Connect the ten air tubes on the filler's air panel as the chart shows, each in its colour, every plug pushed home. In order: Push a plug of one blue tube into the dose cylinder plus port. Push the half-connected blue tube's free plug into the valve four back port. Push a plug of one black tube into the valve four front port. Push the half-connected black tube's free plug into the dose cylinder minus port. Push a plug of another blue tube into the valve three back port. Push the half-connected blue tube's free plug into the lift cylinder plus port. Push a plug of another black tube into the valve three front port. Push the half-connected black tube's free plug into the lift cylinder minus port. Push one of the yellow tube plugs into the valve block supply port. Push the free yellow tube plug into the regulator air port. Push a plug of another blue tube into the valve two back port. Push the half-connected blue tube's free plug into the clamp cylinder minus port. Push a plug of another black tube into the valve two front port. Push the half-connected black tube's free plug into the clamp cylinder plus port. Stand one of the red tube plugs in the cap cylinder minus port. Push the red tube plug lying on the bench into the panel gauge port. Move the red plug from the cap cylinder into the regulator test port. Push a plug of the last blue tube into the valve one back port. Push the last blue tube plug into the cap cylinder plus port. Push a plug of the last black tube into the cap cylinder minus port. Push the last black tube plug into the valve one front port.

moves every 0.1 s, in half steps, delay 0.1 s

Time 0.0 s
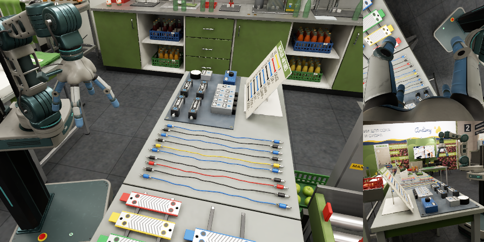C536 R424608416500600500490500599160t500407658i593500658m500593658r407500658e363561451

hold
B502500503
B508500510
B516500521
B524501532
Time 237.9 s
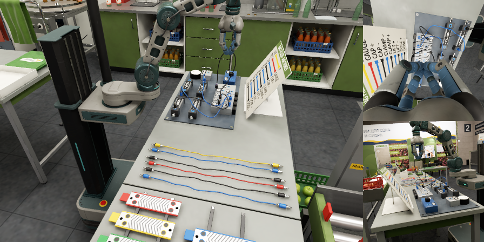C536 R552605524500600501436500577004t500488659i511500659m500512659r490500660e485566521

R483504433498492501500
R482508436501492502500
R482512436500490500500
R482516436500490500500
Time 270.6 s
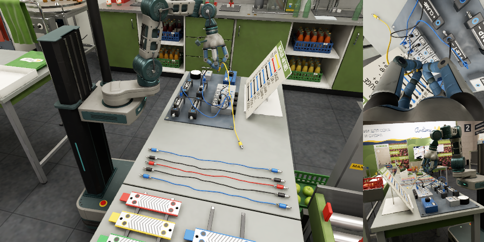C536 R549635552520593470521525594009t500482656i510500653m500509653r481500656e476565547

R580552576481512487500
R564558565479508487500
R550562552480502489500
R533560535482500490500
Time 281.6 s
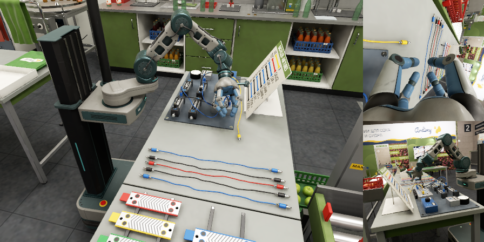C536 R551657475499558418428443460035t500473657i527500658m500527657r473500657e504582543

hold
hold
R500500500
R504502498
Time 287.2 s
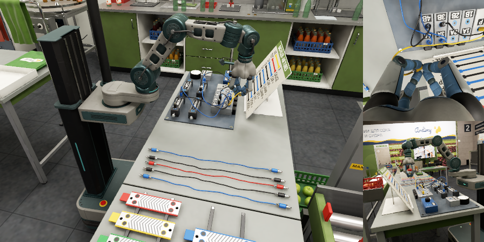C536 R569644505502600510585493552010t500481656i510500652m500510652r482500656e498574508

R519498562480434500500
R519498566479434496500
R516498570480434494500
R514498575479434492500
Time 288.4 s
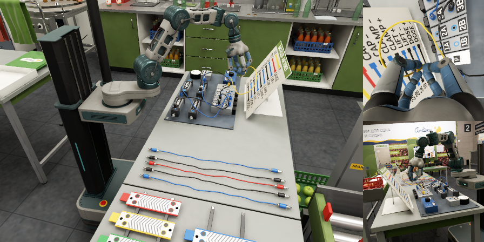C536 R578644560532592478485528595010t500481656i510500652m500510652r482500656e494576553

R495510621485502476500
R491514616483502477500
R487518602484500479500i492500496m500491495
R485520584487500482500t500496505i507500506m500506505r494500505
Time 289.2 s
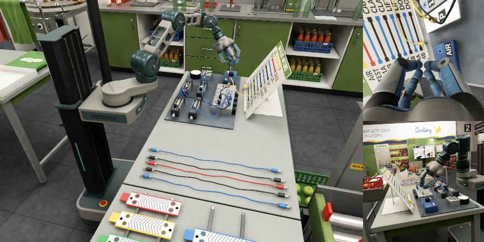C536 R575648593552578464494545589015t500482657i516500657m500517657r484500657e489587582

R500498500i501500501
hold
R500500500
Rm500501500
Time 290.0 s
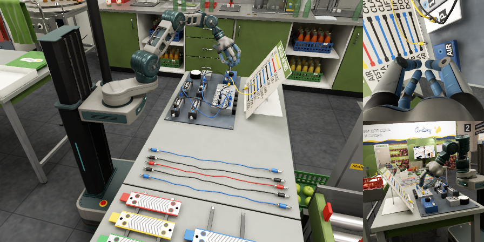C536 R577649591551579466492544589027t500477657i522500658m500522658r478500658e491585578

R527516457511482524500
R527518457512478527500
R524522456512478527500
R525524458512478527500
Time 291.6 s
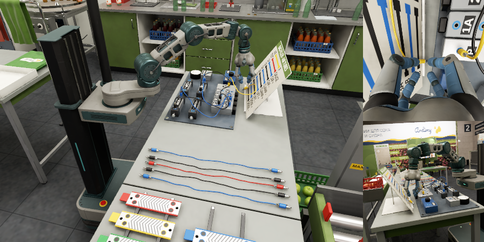C536 R589665571515599495446512583035t500473658i527500658m500527658r473500658e512594552

R500528500503500501500
R499528498503500503500
R501528497
R503526501501500502500
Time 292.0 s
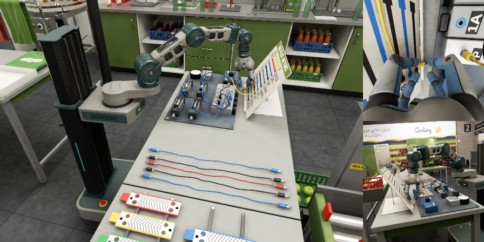C536 R589671571513599496446510583035t500473658i527500658m500527658r473500658e513596551

R500520500
R500510500
hold
hold
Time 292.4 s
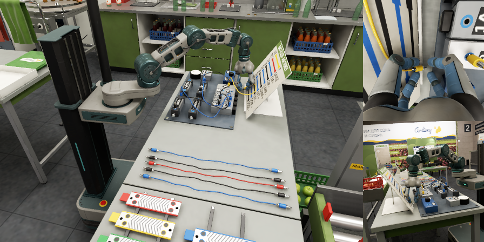C536 R589675571512599496446510583035t500473658i527500658m500527658r473500658e514598551

R500500500
R500500500501500502500t500505500i495500500m500495500r505500500
hold
R502502499500500500500t500505500i495500500m500495500r505500500
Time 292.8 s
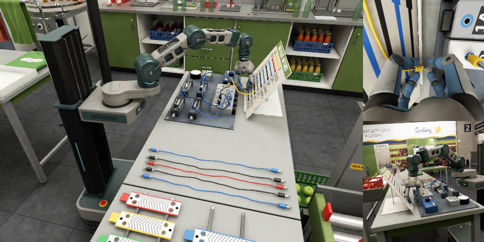C536 R589675571511599497446509583031t500475658i525500658m500525658r475500658e514598551

R502502499t500505500i495500500m500495500r505500500
R502502499t500502499i497500499m500498499r503500499
Rt500508496i488500494m500488494r513500494
Rt500513492i480500488m500480488r522500487
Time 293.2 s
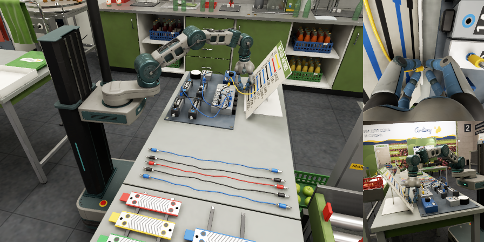C536 R589675571512599497446509583022t500479658i520500657m500520657r478500658e515598551

Rt500516491i477500486m500477486r526500484
Ri485500490m500485490r524500485
Rt500514493i487500492m500487492r524500486
Rr523500487
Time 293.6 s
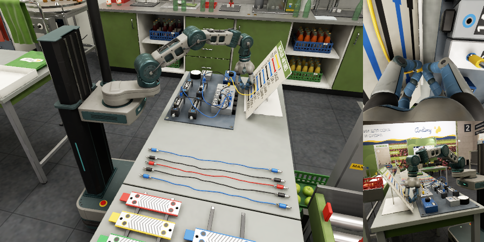C536 R589675571512599497446509583009t500482655i509500651m500509651r482500656e514598551

hold
hold
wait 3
R498482501
R495466504
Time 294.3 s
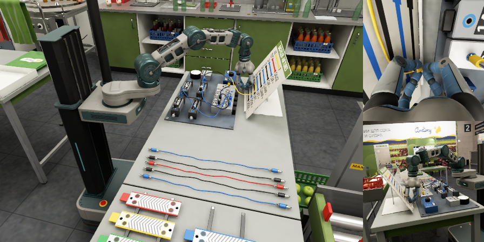C536 R589674571512599497446509583009t500481656i509500651m500509651r481500656e514598551

R491456509496500495500
R486454513493498490500
R482456519488498483500
R480458520486500478500
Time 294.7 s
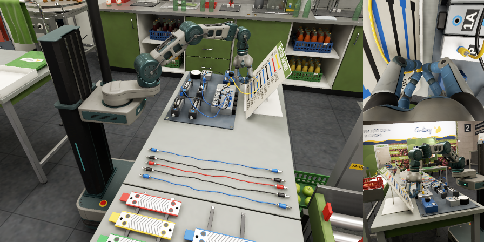C536 R587664573519598493446517582009t500481656i509500651m500509651r481500656e508591554

R477462526483500477500
R474466529482498475500
R471472533482498475500
R469476534483500477500
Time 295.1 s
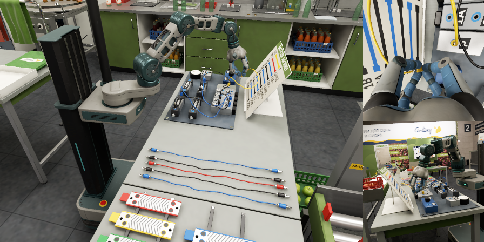C536 R582657579536591482450535579009t500481656i509500651m500509651r481500656e498582560

R468482536484500479500
R469488538484500479500
R468492541484500479500
R467498539485500481500
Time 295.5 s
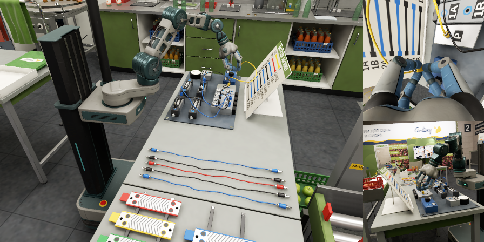C536 R576654587550582473457551574009t500481656i509500651m500509651r481500656e489579569

R469502534488498483500
R476504529492498486500
R486502517
hold
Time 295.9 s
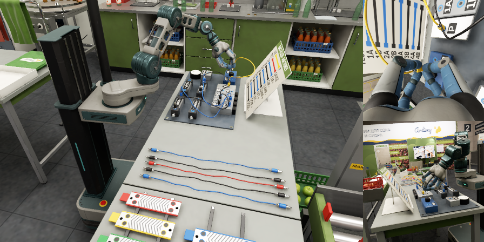C536 R571654593558575469461560570009t500481656i509500651m500509651r481500656e485580575

R499500498498502501500
hold
R501500502
hold
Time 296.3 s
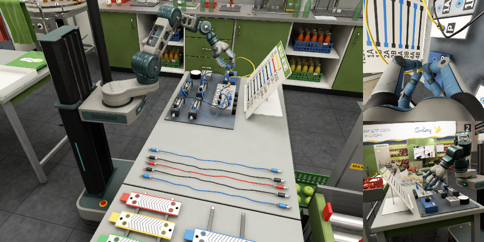C536 R571654593558575468462560570009t500481656i509500651m500509651r481500656e485580575

hold
hold
hold
R496510486
R493522475
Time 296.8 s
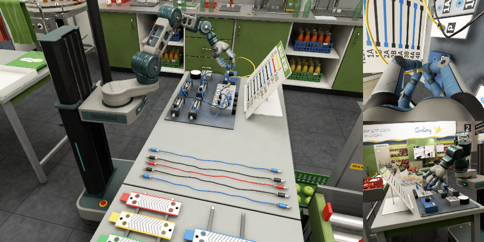C536 R571655592558575468462560570009t500481656i509500651m500509651r481500656e485580575

R496532476497500499500
R496536486r524500486
R497532497498498501500
R498524496498500501500
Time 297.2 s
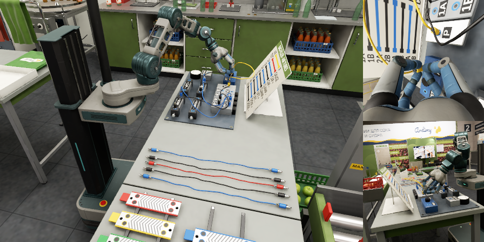C536 R570662588558574467462561569009t500481656i509500651m500509651r481500656e486581574

R501516497
R500512500
R500508500
R500506500
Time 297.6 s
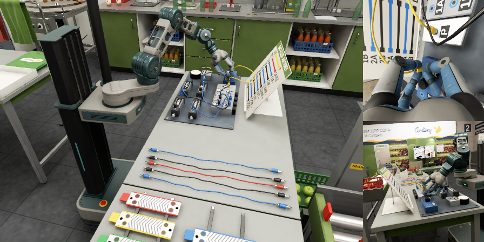C536 R570665588558574466462562569009t500481656i509500651m500509651r481500656e487582575

R500504500
R500504500
R499506498
hold
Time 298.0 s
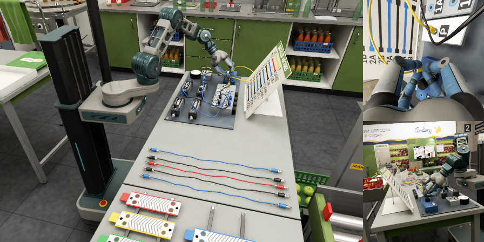C536 R570665588558574466462562569009t500481656i509500651m500509651r481500656e487582575

R500506500
hold
hold
R497506499
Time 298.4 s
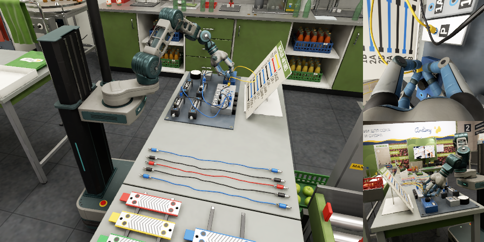C536 R570665588558574466462562569009t500481656i509500651m500509651r481500656e487582575

hold
hold
R501506497
hold
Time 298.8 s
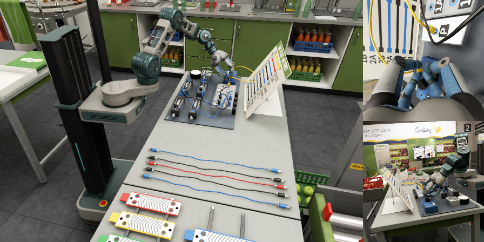C536 R570665588559574466462562569009t500481656i509500651m500509651r481500656e487582575

R502506499
R502506499
hold
hold
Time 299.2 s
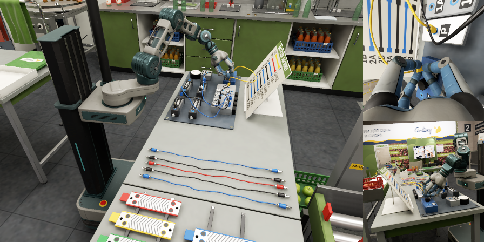C536 R570665588558574466462562569009t500481656i509500651m500509651r482500656e487582575

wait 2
R501508497
R499506498
R500504500
R502504499
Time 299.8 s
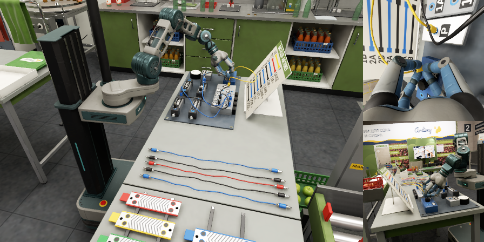C536 R570665588558574466462562569009t500481656i509500651m500509651r482500656e487582575

R501502497
R500500496
R498502496
R499500498
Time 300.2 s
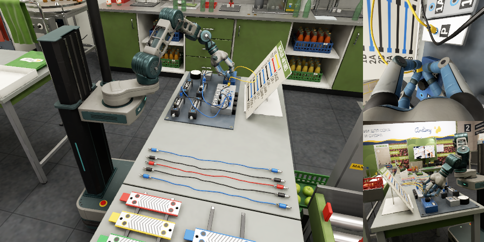C536 R570665588558574466462561569009t500481656i509500651m500510651r482500656e487582575

R497500499
R498502501
R500504500
R500506500
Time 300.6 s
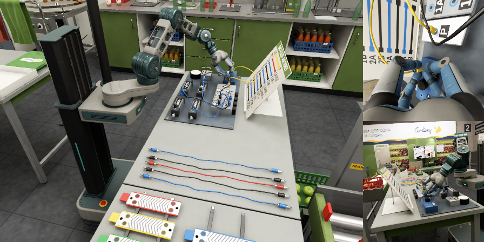C536 R570665588558574466462561569009t500481656i509500651m500509651r482500656e487582575

hold
hold
R500504500
R499502503
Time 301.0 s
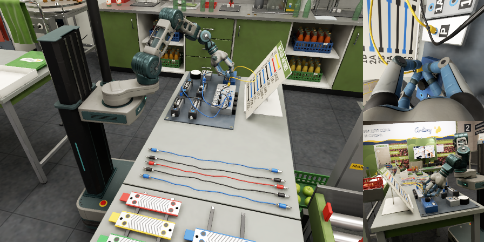C536 R570665588558574466462562569009t500481656i509500651m500509651r482500656e487582575

R500502504
R502500504
R503500501
R503502501
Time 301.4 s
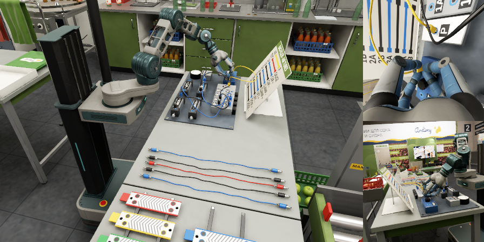C536 R570665589558574466462562569009t500481656i509500651m500509651r482500656e487583575

R503504501
hold
R501504502
R500506500
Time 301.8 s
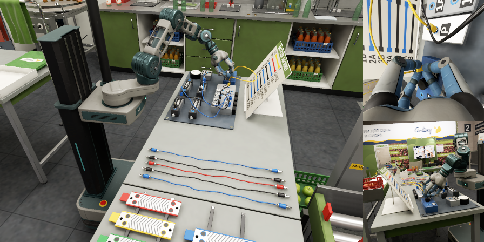C536 R571665589558574466462562569009t500481656i509500651m500509651r482500656e487583576

hold
R502502499
hold
R502504499t500514494r524499486
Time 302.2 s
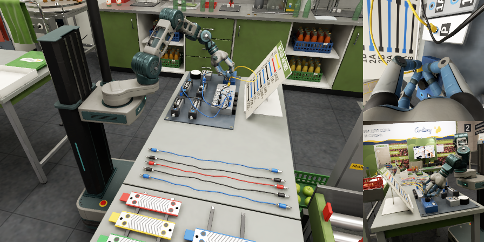C536 R571665589558574466462562569009t500481656i509500651m500509651r482500656e487583576

R500506500
hold
R502508499
R501506497
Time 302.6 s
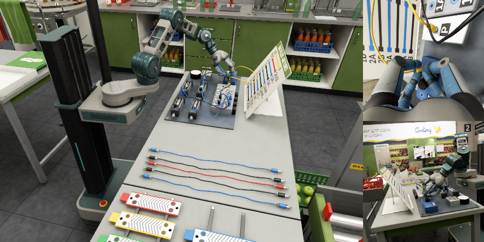C536 R571665589558574466462562569009t500481656i508500651m500508651r482500656e487583576

R502504495
R503504497
R501506497t500515493r524499486
Rr524499486
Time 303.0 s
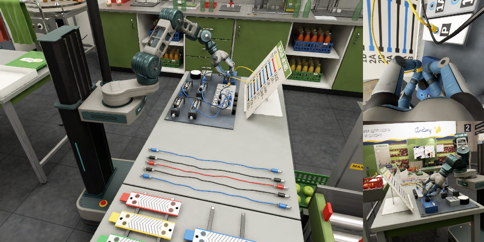C536 R571665588558574466462561569010t500481656i509500651m500509651r482500656e487583575

R501508497r524499486
Rr524498486
R500506496r524498486
R499504494r524498486
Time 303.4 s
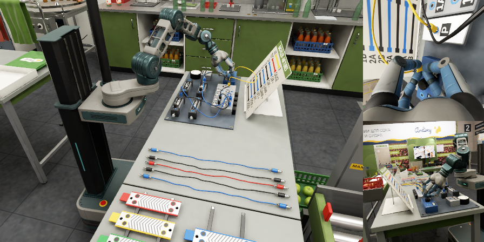C536 R571665588558574466462562569010t500481656i509500651m500509651r482500656e487583575

R500504496r524498486
Rr524498486
R501506497r524498486
R501508497r524498486
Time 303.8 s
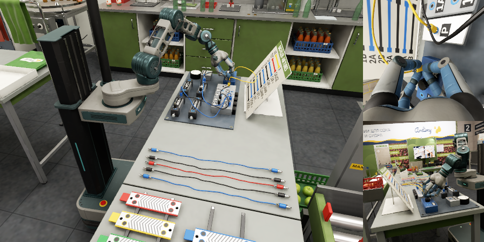C536 R571665588558574467462561569010t500481656i509500651m500509651r482500656e487583575

R500508496r523498486
R498506495r523498486
R496504491r523498486
Rr523498486
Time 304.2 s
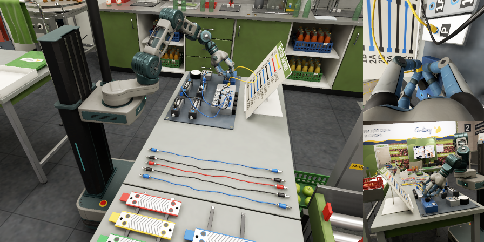C536 R570665588559574467462561569010t500481656i509500651m500509651r482500656e487582575

R497502493r524498486
R496502495r524498486
Rr524498486
R498500501r523497486
